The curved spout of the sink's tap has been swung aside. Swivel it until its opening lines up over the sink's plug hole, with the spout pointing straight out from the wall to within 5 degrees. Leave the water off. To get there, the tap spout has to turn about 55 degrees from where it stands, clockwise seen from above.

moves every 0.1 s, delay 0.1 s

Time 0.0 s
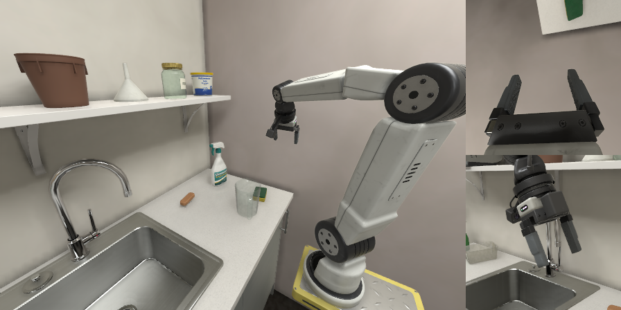C522 R550552412522590537416498554068

hold
R496502499499500501500
R489504499499501503500
R477507498498503505500
R464511496496504508500
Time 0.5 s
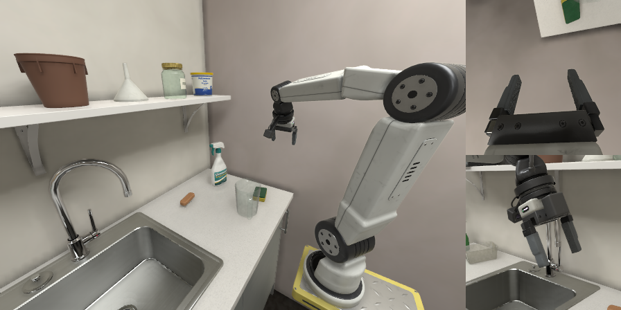C522 R547553412520591536417496555068

R454514494495504510500
R448515494494505512500
R446515493493506513500
R445515493493506512500
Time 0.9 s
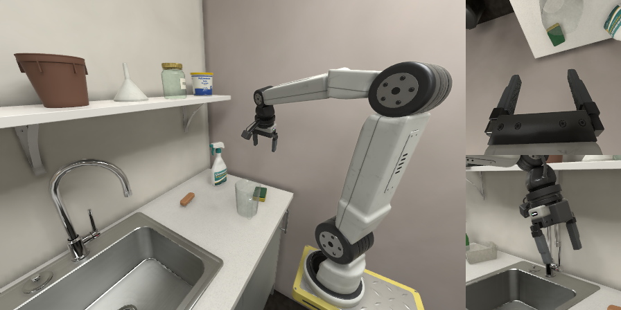C522 R527559409508596528422489562068

R445514493493506512500
R444513493492506512500
R444512493491506512500
R444512493492505511500
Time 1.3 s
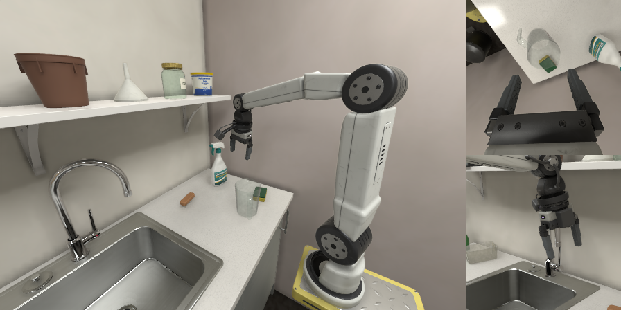C522 R503565406493598516431484570068

R445511493492505511500
R445511492491506511500
R444510492490506511500
R444509491490506511500
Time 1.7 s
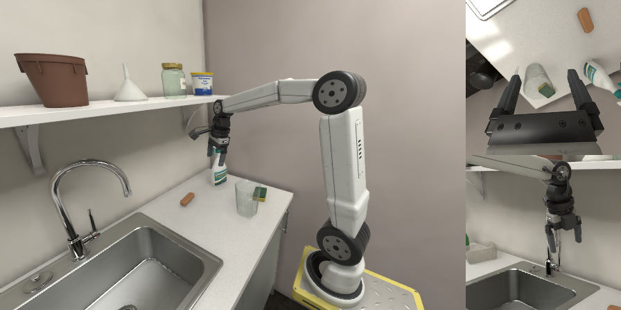C522 R479570403479598505440483578068

R445509491490506510500
R445508490490506510500
R444508490490505510500
R444507489490505509500
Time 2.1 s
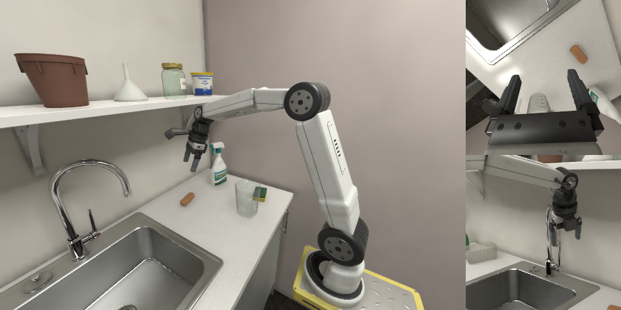C522 R456574399464593493449487585068

R446506488490505509500
R448506487489505509500
R453505488490505508500
R459504488491504506500
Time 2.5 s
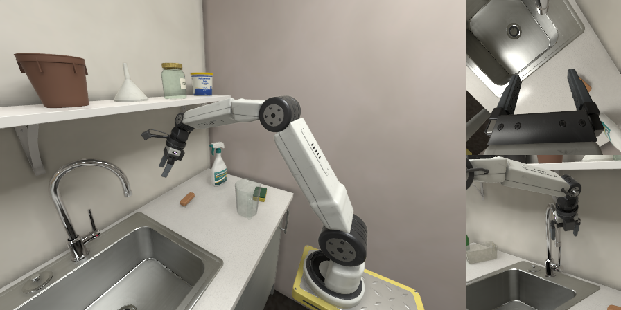C522 R433577394452586482457495590068

R469503490494502505500
R480503493496502504500
R490501495497501502500
hold
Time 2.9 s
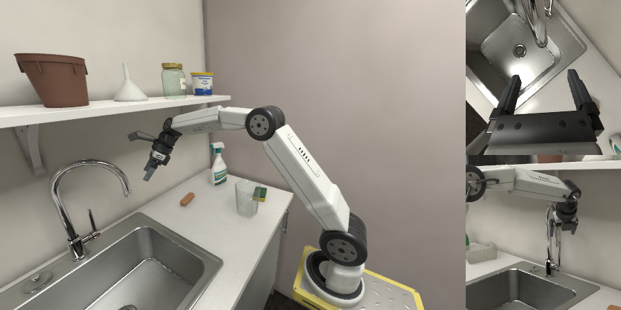C522 R421578390446581477461500592068

hold
R500500501
hold
R498500499
R487501495
R475502490
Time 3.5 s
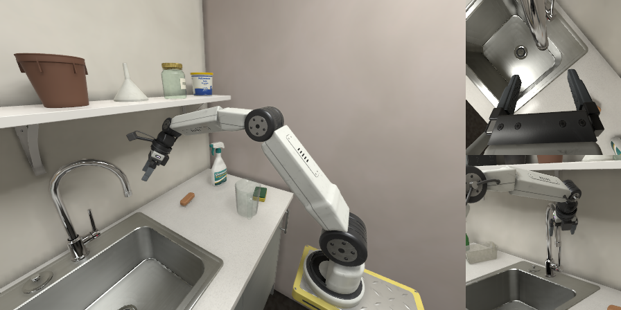C522 R420578390446581477461500592068

R468505487
R466506485
R472506488
R480505492500500501460
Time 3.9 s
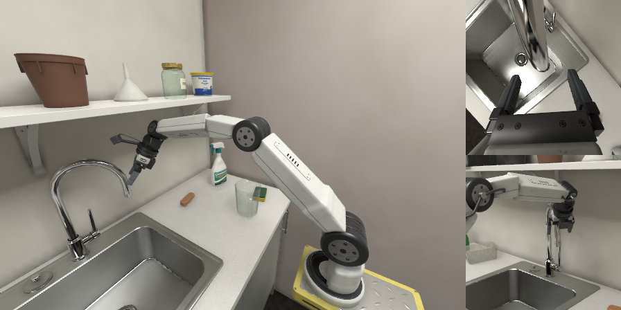C522 R408579385446581477461500592068

R490503496500500501460
R496501499500500500460
R499500500500500500466
hold
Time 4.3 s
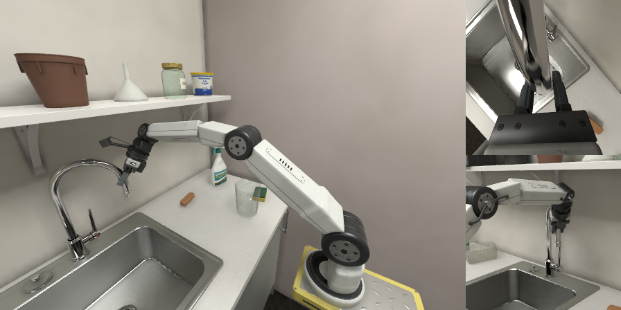C522 R402581383446581477460500592023

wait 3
R501500496500503500500
R503500492500506500500
R505501485500510500500
R506501479500514500500
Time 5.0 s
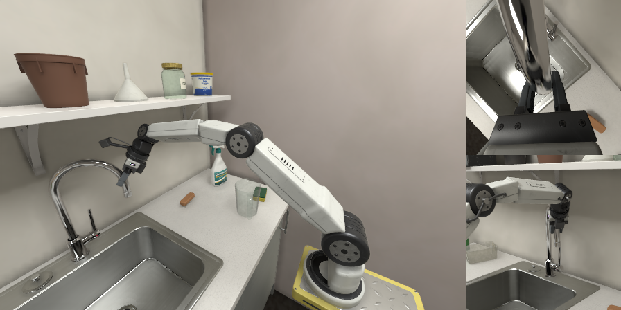C522 R403581381445581479464500593023

R506501475500516500500
R505501473500517499500
R503501471500517499500
R501500471499517500500
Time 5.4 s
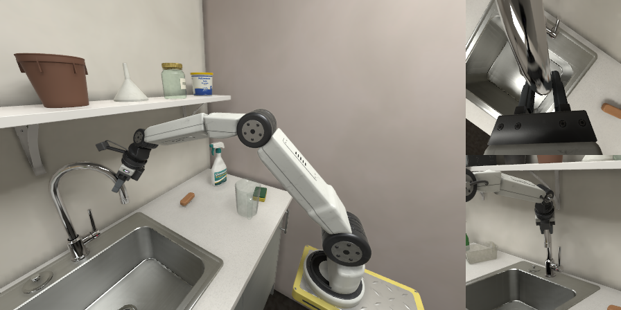C522 R405581372442581493487500599023

R499500471499517500500
R497500471500517500500
R495500471500518500500
R493501472500518500500
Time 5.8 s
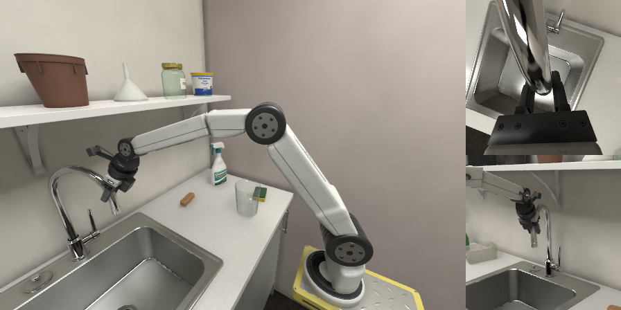C522 R406581360442581508514500599023

R492501474499517500500
R491501475499516500500
R490501478500514500500
R491501482500512500500
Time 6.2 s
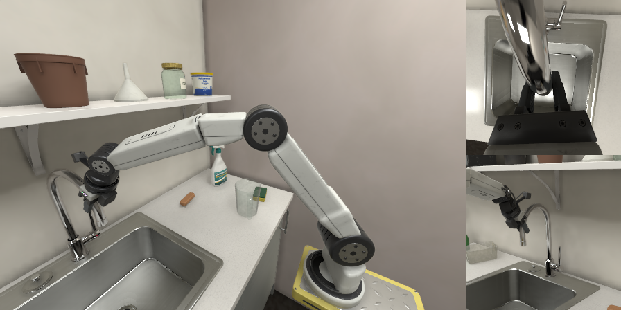C522 R403581349446581524539500592023

R493501488500508500500
R495501493499505500500
R497501496
hold
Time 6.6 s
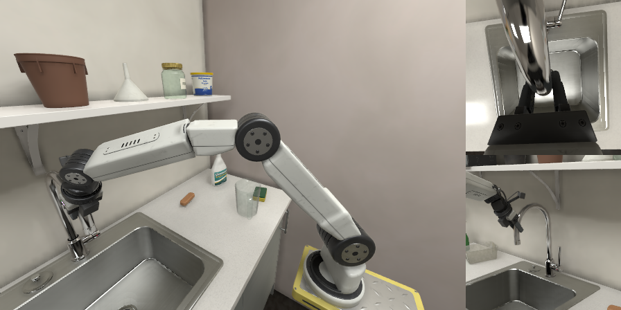C522 R400581343450581531552499585023

hold
hold
R500501500500499500516
hold
hold
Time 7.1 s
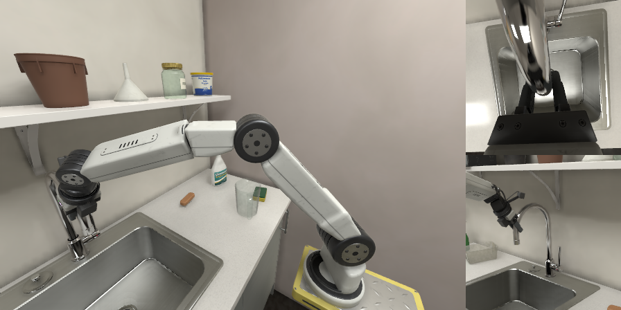C522 R399581343450581531553499585031

hold
R502496499500500501529
R507491496
R515484491
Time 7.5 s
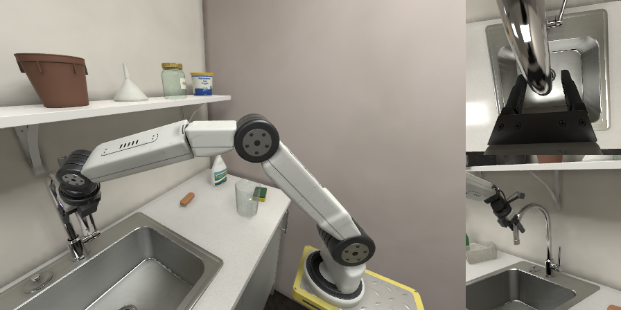C522 R400581342450581531552500585060

R524479485
R531479481
R534482479
R531486481
